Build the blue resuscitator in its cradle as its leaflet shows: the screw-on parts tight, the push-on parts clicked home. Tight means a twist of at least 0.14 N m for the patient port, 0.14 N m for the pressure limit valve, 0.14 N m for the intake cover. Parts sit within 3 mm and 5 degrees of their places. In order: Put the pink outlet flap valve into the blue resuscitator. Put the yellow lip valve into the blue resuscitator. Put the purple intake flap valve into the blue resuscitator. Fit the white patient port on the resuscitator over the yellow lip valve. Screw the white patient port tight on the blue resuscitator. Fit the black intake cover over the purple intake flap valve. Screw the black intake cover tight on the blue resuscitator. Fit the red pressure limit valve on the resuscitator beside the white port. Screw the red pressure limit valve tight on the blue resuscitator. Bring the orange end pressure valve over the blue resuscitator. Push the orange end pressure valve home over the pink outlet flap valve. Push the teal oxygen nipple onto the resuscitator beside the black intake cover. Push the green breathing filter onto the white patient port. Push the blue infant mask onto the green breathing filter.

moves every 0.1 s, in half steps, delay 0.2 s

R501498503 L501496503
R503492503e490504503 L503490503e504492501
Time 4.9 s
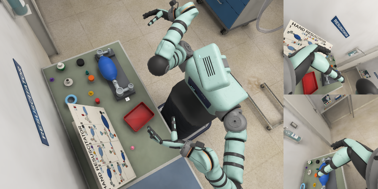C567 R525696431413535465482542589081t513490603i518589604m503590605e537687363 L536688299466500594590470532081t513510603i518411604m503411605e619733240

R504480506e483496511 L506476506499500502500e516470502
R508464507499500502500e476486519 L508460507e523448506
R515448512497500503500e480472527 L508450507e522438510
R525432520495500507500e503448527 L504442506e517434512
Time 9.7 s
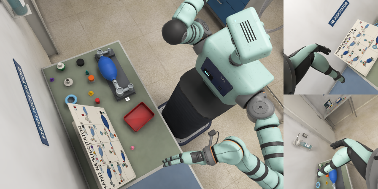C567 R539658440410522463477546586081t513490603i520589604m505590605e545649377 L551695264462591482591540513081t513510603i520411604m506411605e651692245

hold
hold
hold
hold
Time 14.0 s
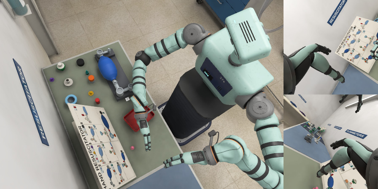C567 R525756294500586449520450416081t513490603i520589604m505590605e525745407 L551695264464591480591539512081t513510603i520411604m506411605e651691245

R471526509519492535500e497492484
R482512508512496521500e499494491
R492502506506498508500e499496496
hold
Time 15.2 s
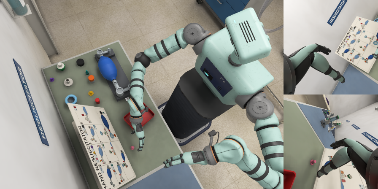C567 R517764296478590462538472412081t513490603i520589604m505590605e524743404 L551695264464591480591539512081t513510603i520411604m506411605e651691245

hold
R499498502497510497500t500504501i500492501m500495500
R498500499494520492500t500510501i500487501m500489500
R498502499491526488500t500511501i500486501m500488500
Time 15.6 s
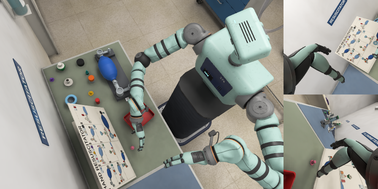C567 R517764296478590462537471412081t513490603i520589604m505590605e524743404 L551695264464591480591539512081t513510603i520411604m506411605e651691245

R498502499491530488500t500513500i500489500m500488500
R498502499491528488500t500511500i500489500m500488500
R499500497493524491500t500512500i500489500m500488500
R499500497494518492500t500513500i500489500m500488500
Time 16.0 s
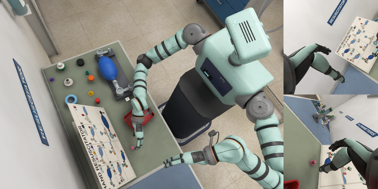C567 R516764295478589461516464408059t513503605i520573606m505576605e528748405 L551695264464591480591539512081t513510603i520411604m506411605e651691245

R500500500496514494500t500512500i500489500m500488500
R499498502499510497500t500510500i500494500m500495500
Rt500503500i500496500m500495500
Rt500503500m500497500
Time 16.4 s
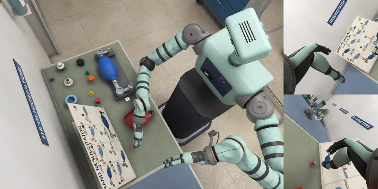C567 R516765295478589461501460408029t513518605i520559606m505561605e532753403 L551695264464591480591539512081t513510603i520411604m506411605e651691245

R501498503t500505499i500496499m500496499
Rt502521494i499489497m500489496
Rt500504499i500498499m500498499
R500504500505500498500t500497501i500503501m500501501
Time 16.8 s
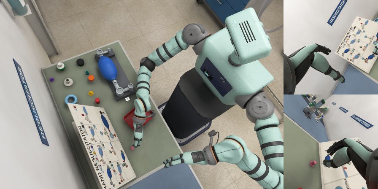C567 R516765295478589461501460408022t513522604i520556605m505557605e532753403 L551695264464591480591539512081t513510603i520411604m506411605e651691245

R496518492516498491500m500505502
R491526488524498485500
R490528486531500484500
R492528487532500482500
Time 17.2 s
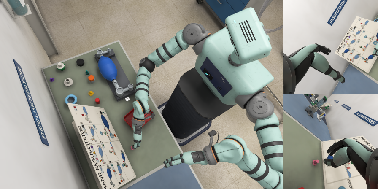C567 R515769293484594471499470404021t513523604i520557606m505557605e531750399 L551695264464591479591539512081t513510603i520411604m506411605e651691245

R493524489529500483500
R496522494526500486500
R497522497521500488500
R499522497513500492500
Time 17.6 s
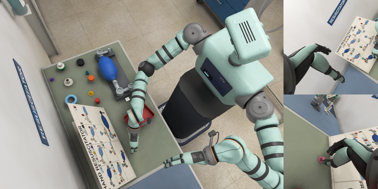C567 R514776291495599491497491400023t513522605i520557606m505557605e530743391 L551695264464591480591539512081t513510603i520411604m506411605e651691245

R500522500
R501516503
R501506504
hold
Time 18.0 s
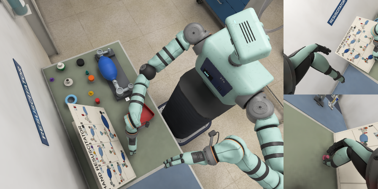C567 R513781290500600500497500400023t513522605i520557606m505557605e531740385 L551695264464591480591539512081t513510603i520411604m506411605e651691245

hold
R501496503500502500500t500504500i500496500m500498500
R501496504500504500500t500506500i500494500m500495500
Ri500494500
Rt500505500i500494500m500495500
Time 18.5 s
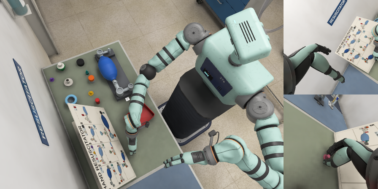C567 R513782290500600500496500400022t513522605i520556606m505557605e531741385 L551695264464591480591539512081t513510603i520411604m506411605e651691245

Rt500505500i500494500m500495500
Rt500505500i500494500m500495500
Rt500505500i500493499m500495500
R501494503t500502499i500497499m500499500
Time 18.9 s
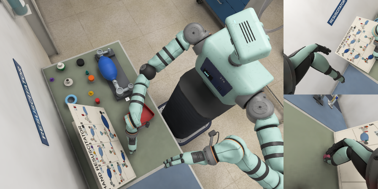C567 R513782291500600500495500400009t513529605i520549606m505551605e531741385 L551695264464591480591539512081t513510603i520411604m506411605e651691245

R501482503t500506497i499497498m500498498
R500468506497502501500t501511496i499496498m500497498
R500464519492502506500t501513496i499495498m499495498
R497464537481504510500t501511496m499495498
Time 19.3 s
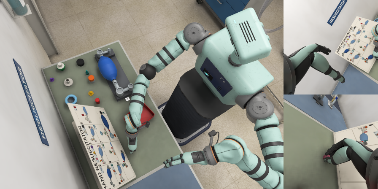C567 R513780291500600500495500400006t513529605i520546606m506549605e531741385 L551695264464591480591539512081t513510603i520411604m506411605e651691245

R494460566473506516500
R491456590467508520500t501509497m500494497
R492456605470510519500
R494458611478510515500e513534617
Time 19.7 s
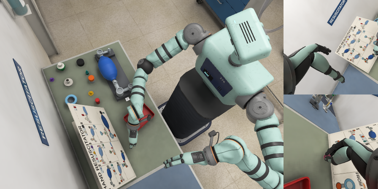C567 R512773298492599487492486401003t513532604i520545605m505550605e528745398 L551695264463591480591539512081t513510603i520411604m506411605e651691245

R494464612487510512500
R494470612495512507500
R496474613501512503500
R497478616507512498500
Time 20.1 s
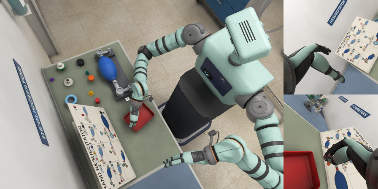C567 R510764321478593471488468406003t513532604i520545605m505549605e529753425 L551695264463591480591539512081t513510603i520411604m506411605e651691245

R497480616511510493500
R498482614514510490500
R498488606521508484500
R499492597523506478500e499432568
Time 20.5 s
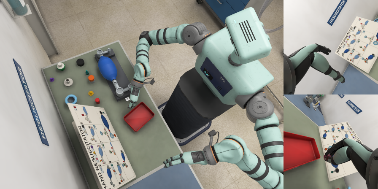C567 R509759346476594476480471406003t513532604i520545605m505549605e531747447 L551695264464591480591539512081t513510603i520411604m506411605e651691245

R498496584521506476500
R498500570520504475500
R499506551516502480500
R501510534509502486500
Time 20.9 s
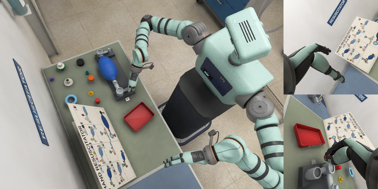C567 R509758367489599491472488405003t513532604i520545605m505549605e532734464 L551695264464591480591539512081t513510603i520411604m506411605e651691245

R501508520
R502500507503500499500
hold
hold
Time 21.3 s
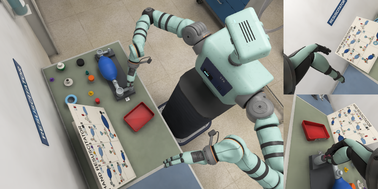C567 R509760376500600499470499405003t513532604i520545605m505549605e533728469 L551695264464591480591539512081t513510603i520411604m506411605e651691245

hold
R502498501
R503498499
R503500499
hold
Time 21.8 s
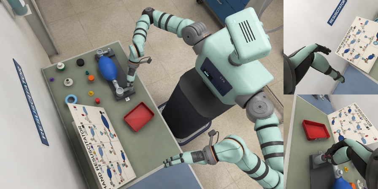C567 R509760376499600500470500405003t513532604i520545605m505549605e533727469 L551695264464591479591539512081t513510603i520411604m506411605e651691245

hold
hold
R504502501497500503500
R504506499494500504500
R504508499
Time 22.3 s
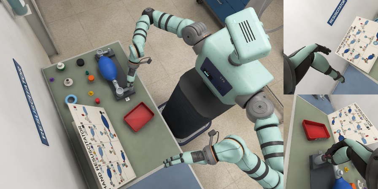C567 R509761375499600499470498405003t513532604i520545605m505549605e533728469 L551695264464591480591539512081t513510603i520411604m506411605e651691245

R504510501499500502500m500493496
R501510503
R502508501
R502504501
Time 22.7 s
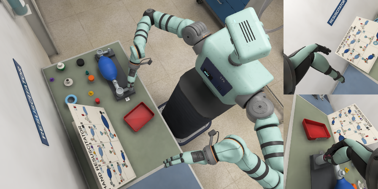C567 R510763375497600497470496405003t513532604i520545605m505549605e535730469 L551695264464591479591539512081t513510603i520411604m506411605e651691245

hold
hold
R502498501500502500500t500507498i499497499m500495498
Rt500502499i500499499m500498499
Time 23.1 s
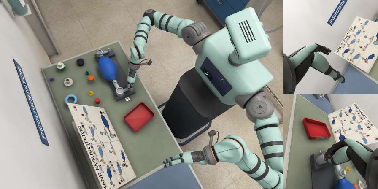C567 R510764375497600497470497405003t513532604i520545605m506549605e535731469 L551695264464591479591539512081t513510603i520411604m506411605e651691245

R502498501500502500500t500499500i500501500m500501500
Rt500499500i500501500m500501500
Rt500498500i500502500m500502500
R502494501t500497500i500503500m500502500
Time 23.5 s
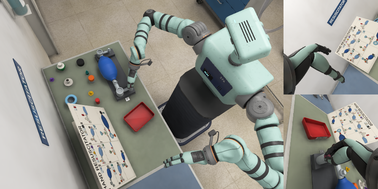C567 R510764375497600497469497405005t513530604i521546605m506550605e535731469 L551695264464591479591539512081t513510603i520411604m506411605e651691245

R502484501t500494500i500508500m500506500
R502474501t500494500i500509500m500507500
R502468501m500504500e492488497
R502466501i499504500m500501500
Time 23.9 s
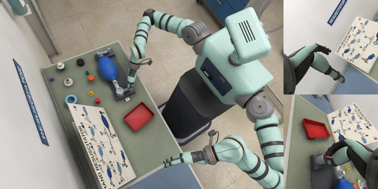C567 R510762375497600497469497405013t513527604i521551605m506554605e535730469 L551695264464591479591539512081t513510603i520411604m506411605e651691245

R502476501m500499500
Rt500499500
hold
hold
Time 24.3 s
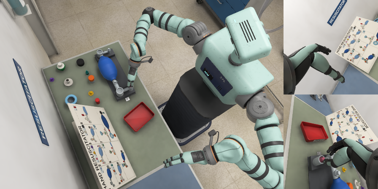C567 R510757375497600497469497405021t513523604i520556605m506557605e533727469 L551695264464591479591539512081t513510603i520411604m506411605e651691245

R482496498493502514500t500498500i500502500m500502500
R458492493484506528500
R434492489479510535500t500498500
R414494486480512538500
R398500487485514529500e504554465
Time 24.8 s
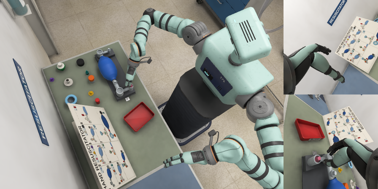C567 R505757374487599492468488406023t513522604i520558605m506558605e535730469 L551695264464591480591539512081t513510603i520411604m506411605e651691245

R390504488489516519500
R388512492492518510500
R395518496495516507500
R411524500498512506500
